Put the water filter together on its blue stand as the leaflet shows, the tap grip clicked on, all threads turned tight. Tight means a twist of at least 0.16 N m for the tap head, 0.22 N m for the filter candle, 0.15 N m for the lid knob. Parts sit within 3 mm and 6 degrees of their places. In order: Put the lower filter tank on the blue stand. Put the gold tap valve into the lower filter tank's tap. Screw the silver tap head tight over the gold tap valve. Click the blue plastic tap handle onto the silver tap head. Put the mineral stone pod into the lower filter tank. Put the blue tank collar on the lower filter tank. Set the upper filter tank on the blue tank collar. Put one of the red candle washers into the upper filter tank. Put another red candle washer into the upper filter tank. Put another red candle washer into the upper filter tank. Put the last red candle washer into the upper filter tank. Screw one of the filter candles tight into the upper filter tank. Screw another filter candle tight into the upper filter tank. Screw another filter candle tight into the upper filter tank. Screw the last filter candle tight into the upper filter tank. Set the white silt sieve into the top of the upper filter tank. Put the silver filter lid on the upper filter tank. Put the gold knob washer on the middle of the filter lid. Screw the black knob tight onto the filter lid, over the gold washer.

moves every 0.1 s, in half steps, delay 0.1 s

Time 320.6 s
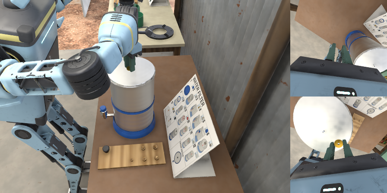C544 R483636436500600500561500420026e462587364 L477636512500600500546500411020e428584572

R502508550
R500514534
R501516518
R500510506
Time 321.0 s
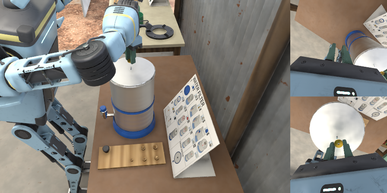C544 R483637450500600500561500420026e464587375 L477636511500600500546500411020e428584572

hold
hold
hold
hold
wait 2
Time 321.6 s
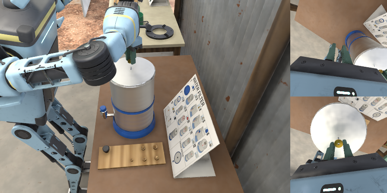C544 R483638451500600500561500420026e465587376 L477636511500600500546500411020e428584572

R498518502
R498532502
R498532502
R500520500
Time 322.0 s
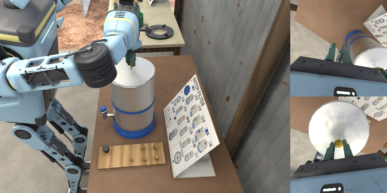C544 R483642451500600500561500420026e465589376 L477636511500600500546500411020e428584572

R500518500
R500518500
R500518500
R500516500
